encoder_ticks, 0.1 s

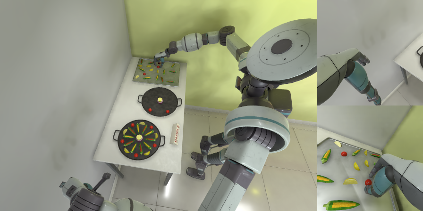R joints 91 68 -97 83 75 -29 30, 762 -527 885, 3 12 -99, 100 -6 2, 18, tips 21 31 153, 23 85 155, 9 55 93. L joints 35 65 11 95 65 -84 0, 638 659 1151, 0 0 -100, -100 0 0, 119, tips 21 13 152, 30 -130 154, 6 -130 154. Torso joints 524. Base. Camera 333 611 1925, 19 -54 -82, -93 -38 3
3078,2826,939,2990,2897,1713,2386,18,21,31,153,23,85,155,9,55,93,2448,2785,2173,3131,2789,1095,2048,119,21,13,152,30,-130,154,6,-130,154,524,0,0,2048

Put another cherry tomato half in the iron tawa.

3076,2825,938,2988,2896,1716,2386,18,22,31,153,23,85,155,9,55,93,2449,2785,2171,3131,2789,1094,2049,119,21,13,152,30,-130,154,6,-130,154,524,0,0,2048
